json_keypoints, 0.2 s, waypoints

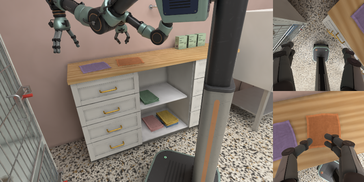R 568 -391 1062, 21 -41 -89, -83 -55 6, 32, tips 0 -25 146, 12 24 147, -12 24 147. L 640 92 1113, 0 0 -100, 0 -100 0, 126, tips 0 75 145, 12 -74 147, -12 -74 147. Camera -54 730 1249, 39 -81 -44, -91 -40 -7
{"right": {"points": [543.5, -342.1, 1168.2, 589.6, -377.1, 1060.0, 546.7, -405.6, 1063.3], "thumb": [0.0, -25.0, 145.5], "index": [11.5, 23.7, 146.9], "middle": [-11.5, 23.7, 146.9]}, "left": {"points": [639.7, 91.7, 1232.8, 639.6, 18.9, 1112.7, 639.5, 165.0, 1113.0], "thumb": [0.0, 75.2, 145.4], "index": [11.5, -74.1, 146.5], "middle": [-11.5, -74.1, 146.5]}}

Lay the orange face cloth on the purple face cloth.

{"right": {"points": [550.4, -329.4, 1175.8, 597.4, -355.3, 1065.3, 555.1, -385.7, 1066.8], "thumb": [0.0, -25.3, 145.8], "index": [11.5, 24.0, 147.0], "middle": [-11.5, 24.0, 147.0]}, "left": {"points": [639.8, 91.7, 1232.8, 639.7, 18.7, 1112.7, 639.6, 164.8, 1112.8]}}
